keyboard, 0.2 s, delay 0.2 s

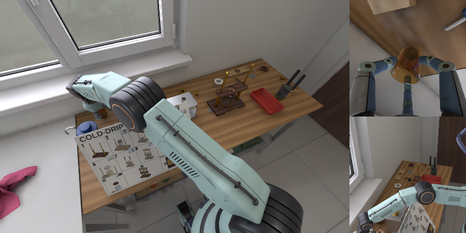R -399 628 492, -20 93 30, -73 6 -68, 54, tips 0 -34 146, 31 18 146, -30 17 146. Base. Camera 713, 0 81 58, 100 0 0

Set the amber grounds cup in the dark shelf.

> d23 r48 s5 e2 x15
